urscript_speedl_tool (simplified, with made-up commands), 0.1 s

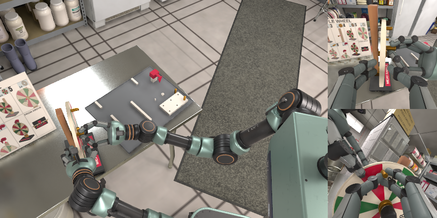R -221 843 472, -95 -23 -23, -7 -56 82, 0, tips 0 -6 144, 12 14 148, -12 1 144. L -229 853 417, -31 50 81, 93 0 36, 22, tips 0 20 145, 12 -20 146, -12 -19 146. Base. Camera 1127, 6 81 58, 100 -8 0

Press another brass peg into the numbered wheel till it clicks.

right: speedl(in_tool([0.000, 0.060, 0.011, -0.05, -0.17, 0.64]), a=5)
right: rq_move(255)
right: set_thumb([0.000, 0.000, 0.000])
right: set_index([0.000, 0.000, 0.000])
right: set_middle([0.000, 0.000, 0.000])
left: speedl(in_tool([0.000, 0.000, 0.000, 0.00, 0.00, 0.00]), a=5)
left: rq_move(220)
left: set_thumb([0.000, -0.037, -0.014])
left: set_index([0.000, 0.040, -0.013])
left: set_middle([0.000, 0.024, -0.014])
set_base([0.000, 0.000, 0.00])
